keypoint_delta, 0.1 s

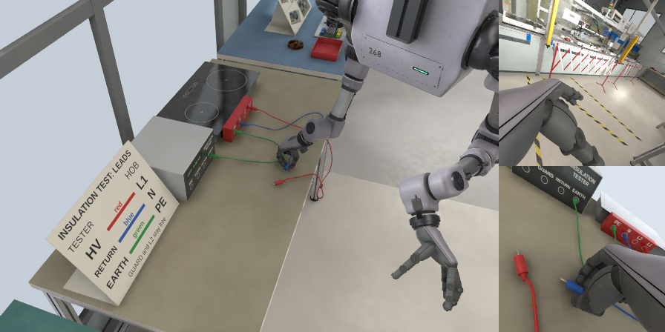R 150 1144 1223, 2 100 -8, -84 6 53, 18, tips 15 29 124, 22 61 123, 5 61 123, -11 40 66, -27 38 60. L 374 828 488, -52 55 -65, -81 -9 58, 96, tips 15 12 123, 26 -105 124, 5 -106 125, -16 -106 122, -40 -102 103. Base. Camera 1158, 0 69 73, 100 0 0

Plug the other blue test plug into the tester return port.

R502509498499500500506500495t500504500i500501502m500500502r500500500l500500500 L501499499500501500500500500 B500500500
